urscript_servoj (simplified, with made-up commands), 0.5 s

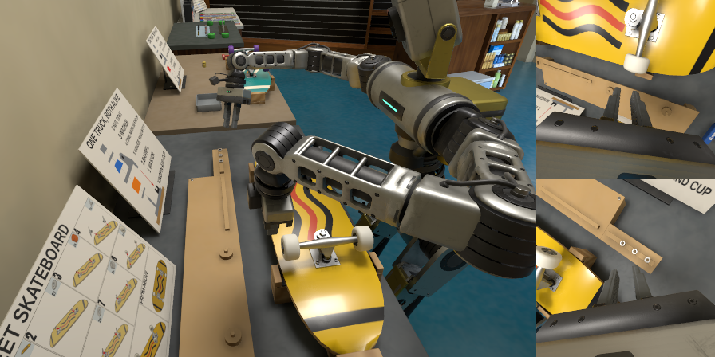R joints 73 74 -69 89 104 -77 -33, 472 -378 151, 21 37 -91, 73 -68 -11, 24. L joints 106 58 -99 105 -68 80 46, 429 207 205, 0 -30 -95, 0 95 -30, 19. Torso joints 409. Base. Camera 511 703 645, -13 -82 -56, -99 16 -1
right: servoj([1.2692, 1.2996, -1.2051, 1.5564, 1.8152, -1.3486, -0.5808])
right: rq_move(199)
left: servoj([1.8568, 1.0192, -1.7302, 1.8403, -1.1938, 1.3901, 0.7960])
left: rq_move(211)
set_torso([0.409])
set_base([0.000, 0.000, 0.0000])

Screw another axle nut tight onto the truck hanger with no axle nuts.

right: servoj([1.1523, 1.3440, -1.1993, 1.4806, 2.0192, -1.1837, 0.1578])
set_base([0.000, 0.000, -0.0001])
